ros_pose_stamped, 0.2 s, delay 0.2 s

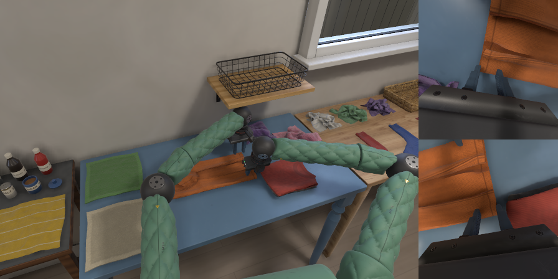R 686 -306 819, 31 -3 -95, -7 -100 1, 35. L 832 -316 820, 0 0 -100, 7 100 0, 34. Base. Camera -35 186 1714, 72 -29 -64, -38 -93 -1
right_pose: {position: {x: 0.6860, y: -0.3064, z: 0.8188}, orientation: {x: 0.987, y: -0.036, z: 0.158, w: 0.009}}
right_gripper: {position: 0.0347}
left_pose: {position: {x: 0.8320, y: -0.3157, z: 0.8202}, orientation: {x: 0.036, y: 0.999, z: -0.001, w: 0.000}}
left_gripper: {position: 0.0342}
base: {forward: 0.0000, left: 0.0000, turn_left: 0.000}

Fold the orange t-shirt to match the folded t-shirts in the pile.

right_pose: {position: {x: 0.6831, y: -0.3065, z: 0.8062}, orientation: {x: 0.987, y: -0.036, z: 0.158, w: 0.009}}
left_pose: {position: {x: 0.8300, y: -0.3128, z: 0.8057}, orientation: {x: 0.036, y: 0.999, z: -0.001, w: 0.000}}
